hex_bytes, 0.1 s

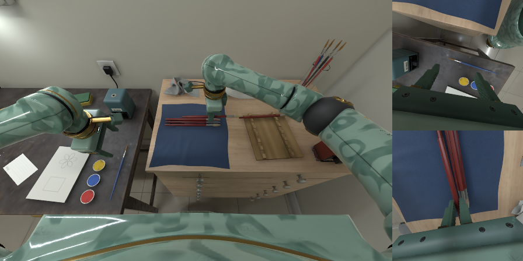R 58 462 354, 0 100 -1, -1 1 100, 10. L -279 426 222, 0 98 18, 0 18 -98, 79. Base. Head 0 58. Camera 1339, 0 85 53, 100 0 0

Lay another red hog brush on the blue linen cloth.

9028108078027F580DEE7800800800800800800482800800800800800
